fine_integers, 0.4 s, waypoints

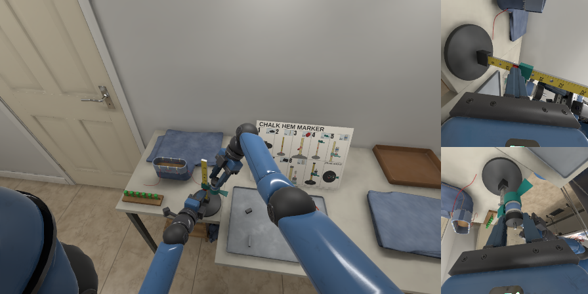R 549 182 996, -40 38 -84, -66 -75 -2, 36. L 511 229 929, 93 -2 -35, 35 -3 93, 0. Base. Camera 107 25 1671, 66 21 -72, 30 -95 0
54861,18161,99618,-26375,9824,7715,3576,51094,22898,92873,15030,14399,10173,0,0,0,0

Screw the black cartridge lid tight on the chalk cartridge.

54780,18085,99480,-24831,12396,7325,2773,51094,22867,92878,15032,14397,10177,0,-17,-1,2
